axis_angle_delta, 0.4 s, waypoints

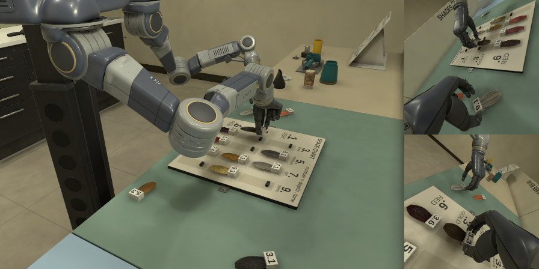R 490 91 57, 0 0 -100, 35 94 0, 27, tips 15 25 124, 24 67 125, 7 67 125, -10 43 55, -22 42 51. L 470 343 38, 0 0 -100, -52 85 0, 46, tips 15 -16 124, 24 -77 125, 6 -77 126, -10 -41 66, -22 -39 59. Base. Camera 445 -825 524, -14 87 -48, 99 16 -2

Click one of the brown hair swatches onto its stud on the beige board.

right position: 0.0 -0.2 0.0; gripper: 1.2; thumb: 0.2 1.9 -0.5; index: -0.2 -1.0 -0.3; middle: -0.1 -0.9 -0.3; ring: 0.0 0.0 0.0; little: 0.0 0.0 0.0
left position: 0.0 -0.2 0.0; rotation: 0.20 0.01 0.98 0.8; gripper: 4.7; thumb: 0.0 0.0 0.0; index: 0.0 0.0 0.0; middle: 0.0 -0.1 0.0; little: 0.1 0.0 0.0
base: 0.0 0.0 0.0
